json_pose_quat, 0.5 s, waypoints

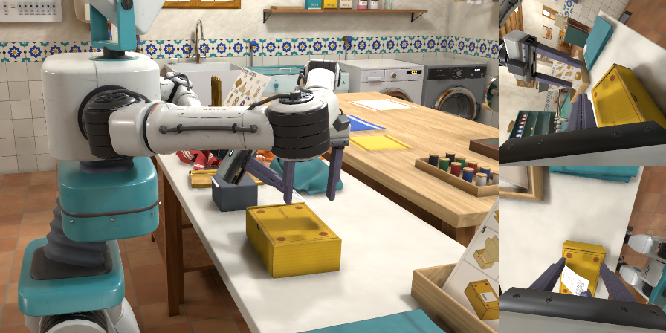R 446 -135 183, 0 15 -99, -100 4 0, 85. L 425 -36 171, 52 -79 -33, -50 3 -87, 0. Base. Camera 0 -1149 578, 28 91 -29, 96 -29 1
{"right": {"position": [0.446, -0.135, 0.183], "rotation": [0.052, -0.693, 0.718, 0.052], "gripper": 0.085}, "left": {"position": [0.425, -0.036, 0.171], "rotation": [0.050, -0.388, 0.716, -0.578], "gripper": 0.000}, "base": [0.000, 0.000, 0.000]}

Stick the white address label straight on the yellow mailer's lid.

{"right": {"position": [0.451, -0.120, 0.175], "gripper": 0.045}, "left": {"position": [0.410, -0.034, 0.140]}}
